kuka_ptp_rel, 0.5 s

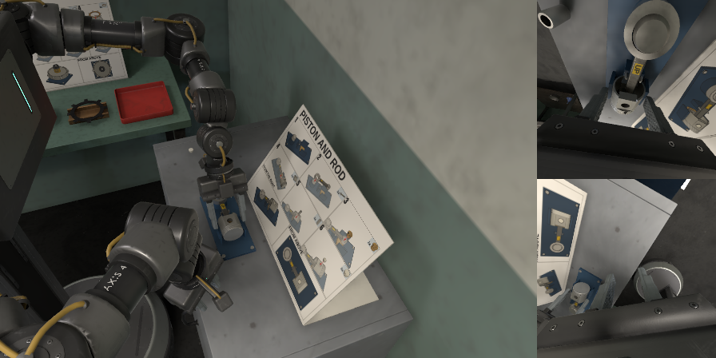R joints 102 46 -108 122 -68 -6 19, 485 -260 133, 18 13 -98, -54 -81 -21, 40. L joints 80 15 -96 93 -53 -11 88, 531 -25 54, 12 -46 -88, 96 27 -1, 62. Torso joints 826. Camera 537 -639 898, 9 66 -75, 99 -9 4

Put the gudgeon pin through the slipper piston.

R: PTP_REL {A1 1.16, A2 -4.34, A3 1.09, A4 2.94, A5 -0.82, A6 -0.43, A7 -1.17}
L: PTP_REL {A1 3.76, A2 0.65, A3 0.31, A4 3.08, A5 -2.60, A6 1.56, A7 0.54}
SET_torso({t1 3.8})
